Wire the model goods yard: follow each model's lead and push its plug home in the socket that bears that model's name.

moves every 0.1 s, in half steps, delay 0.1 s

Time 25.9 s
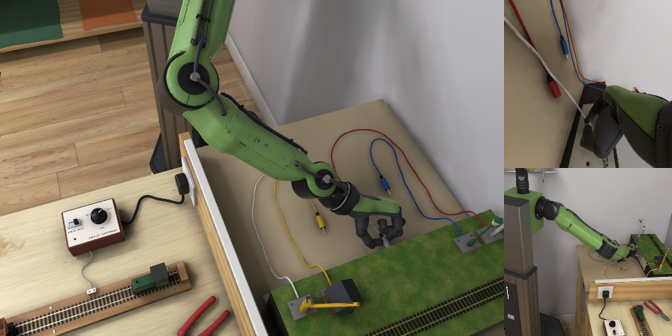C557 R582699341541569441590481540002t517534607i519557607m506545563r490543555e482635381

R500502482500500496500
R500504482502500496500
R500504480502502496500t503522486
R498504480
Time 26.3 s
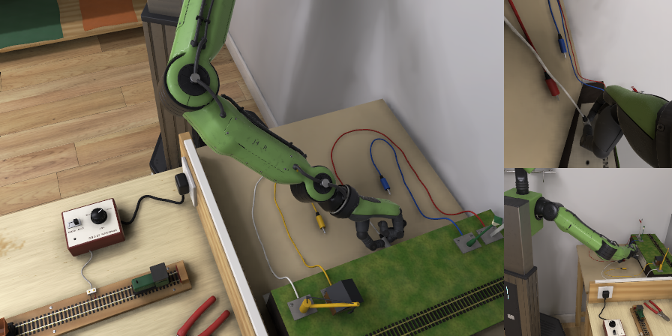C557 R583698340543568441589478540002t517534607i519557607m506545563r490543555e482636381

hold
R497506486500500500500
hold
hold
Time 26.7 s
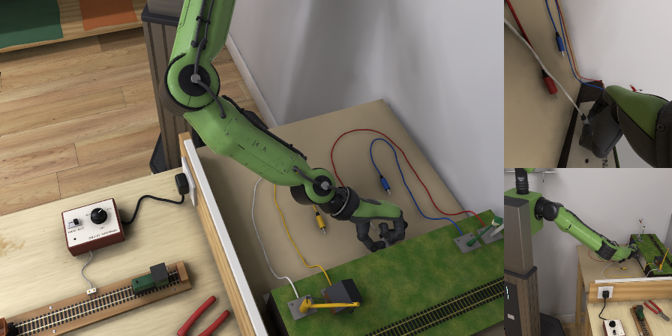C557 R583698339544568442589477540002t519534606i519557607m506545563r490543555e482636381

R500504494t501517491i504484491
R500502498500500502500t500506497i501494497
R500502500t500499500i500501500
Rt500498500i500502500
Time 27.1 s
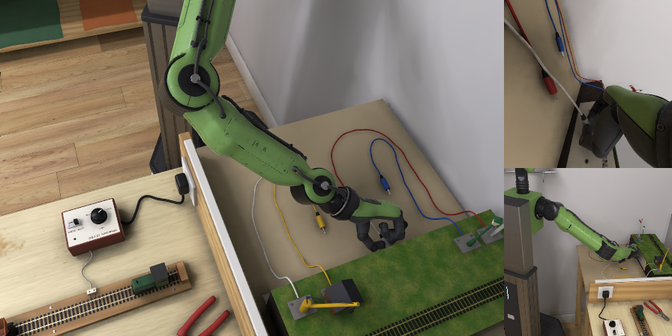C557 R583698340544568442589477540002t519534606i519556607m506545563r490543555e482635381

Rt500496501i499504500
Rt500495501i499505500
Rt499497500i499506500m500499505r500498505
Rm500498507r500499505
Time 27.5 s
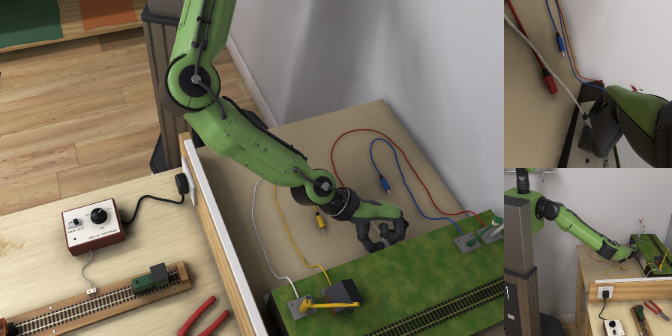C557 R583699339544569442589478540009t519530607i518561607m506545563r490543556e482635381

R500500502500500502500m500498507r500499505
R499502506498502504500m500500506r500499506
R497502510497506508500m500500504
R497502512497506508500m500500503r500499504
